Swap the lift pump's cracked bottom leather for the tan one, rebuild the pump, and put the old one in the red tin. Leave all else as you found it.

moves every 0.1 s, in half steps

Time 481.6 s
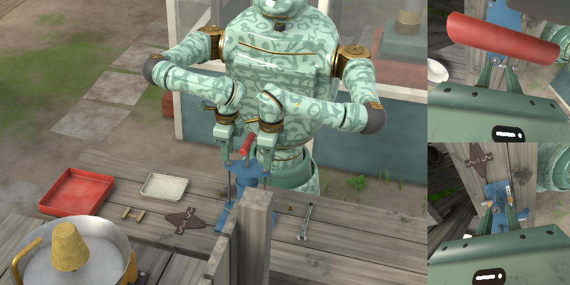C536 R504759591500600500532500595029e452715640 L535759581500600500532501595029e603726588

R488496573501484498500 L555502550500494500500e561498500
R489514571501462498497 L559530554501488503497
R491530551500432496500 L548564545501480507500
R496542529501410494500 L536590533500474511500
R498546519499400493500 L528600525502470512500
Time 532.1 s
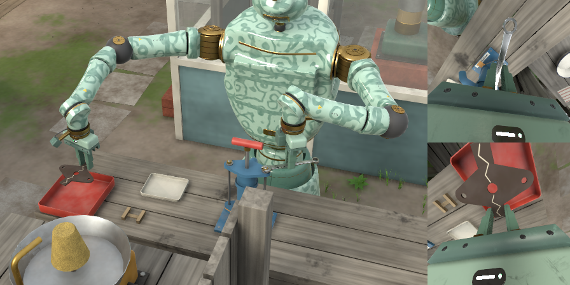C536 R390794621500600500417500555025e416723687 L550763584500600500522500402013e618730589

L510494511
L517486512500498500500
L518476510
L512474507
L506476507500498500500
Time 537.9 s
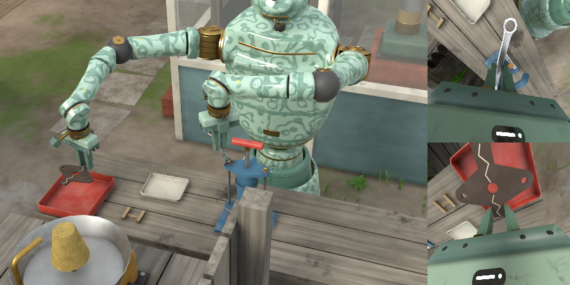C536 R390794621500600500417500555025e416723687 L499763605500600500595501532013e571706600

hold
hold
hold
L508498501500512500500
L515498505500522500500
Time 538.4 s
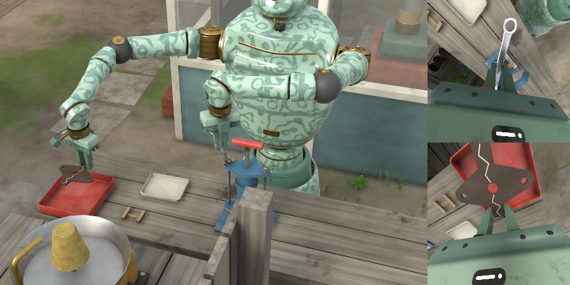C536 R390794621500600500417500555025e416723687 L500763605500600500597500526013e572707599

L518498504500526500500
L518498504501524498500
L512498503501516498500
hold
hold
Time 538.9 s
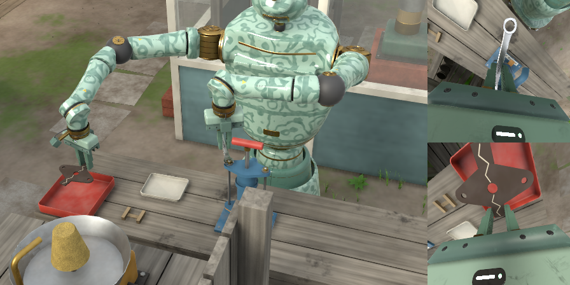C536 R390794621500600500417500555025e416723687 L502763606500600500599500513013e574708597

L513498501500516500500
L521498502500528500500
L517498501500524500500
hold
hold
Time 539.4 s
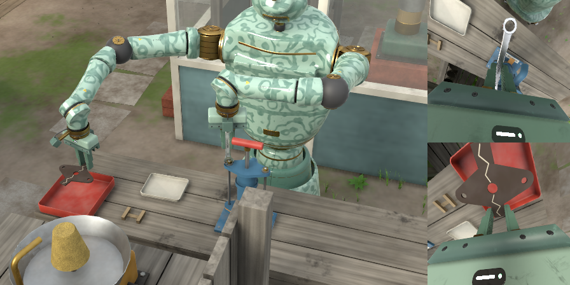C536 R390794622500600500417500555025e416723687 L505763606499600500600501500013e577709596

hold
L511500500498516499500
L520500500498528499500
L516500498500522500500
L509498500
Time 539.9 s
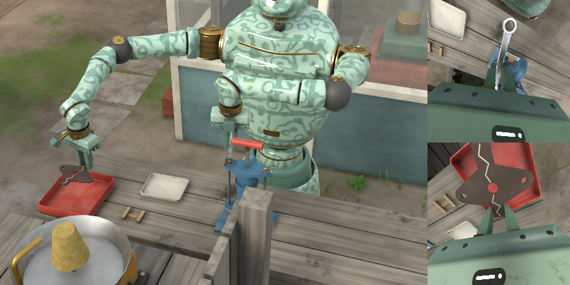C536 R390794622500600500417500555025e416723687 L507763606499600500599501487013e579710595

hold
hold
L512498498501516498500
L519500497500528500500
L517500496500524500500
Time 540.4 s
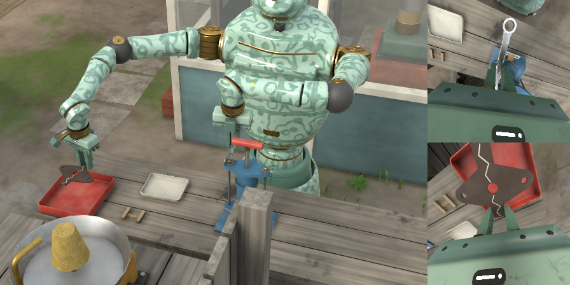C536 R390794621500600500417500555025e416723687 L509763606499600500597501476013e580712594

hold
hold
hold
L512500497498516499500
L519500495498528499500
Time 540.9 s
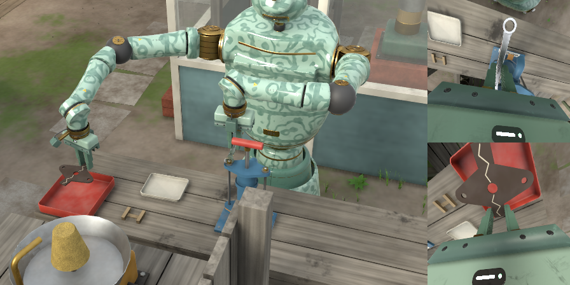C536 R390794622500600500417500555025e416723687 L510763605499600500595501469013e582712593

L515498496501522498500
L508498497501510498500
hold
hold
L513500495498518499500
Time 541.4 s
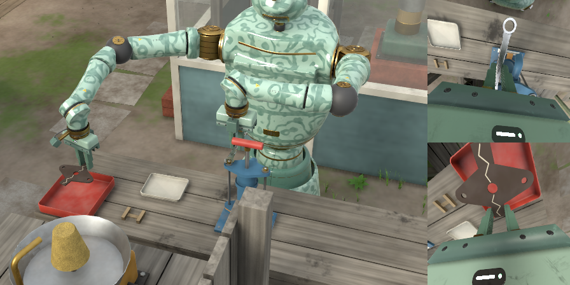C536 R390794622500600500417500555025e416723687 L511763605500600501593500462013e583713593

L518500493498530499500
L516500494498524499500
hold
hold
hold
R496516505 L500500500500496500500
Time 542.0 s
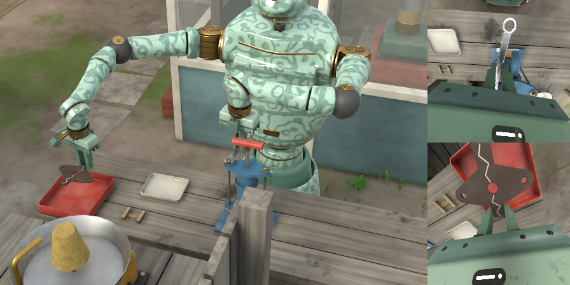C536 R390794622500600500417500555025e416723687 L513763604500600500588500452013e585715592

R490538509 L496498505500488500500
R486570511 L495498511500488500500
R486592511 L499496517
R492596509e507540483 L504486521
R496582505497500501500e508534482 L505476519
